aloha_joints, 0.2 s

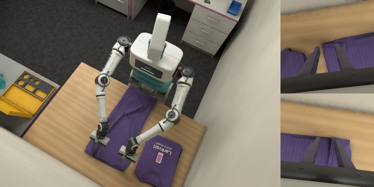R joints 84 1 -119 40 -100 41 -125, 743 -77 857, 58 2 -82, 0 -100 -2, 44. L joints 86 12 -112 47 -97 48 -136, 727 147 872, 48 0 -88, 0 -100 0, 44. Torso joints 396. Base. Camera 865 214 2456, -39 -13 -91, -47 88 8
[1.507, 0.211, -1.958, 0.823, -1.692, 0.844, -2.375, 0.35, 1.467, 0.023, -2.076, 0.694, -1.754, 0.710, -2.184, 0.34, 0.396, 0.000, 0.000, 0.000]

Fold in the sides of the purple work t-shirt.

[1.507, 0.212, -1.958, 0.823, -1.692, 0.844, -2.375, 0.35, 1.457, 0.091, -2.028, 0.730, -1.681, 0.709, -2.276, 0.31, 0.396, 0.000, 0.000, 0.000]
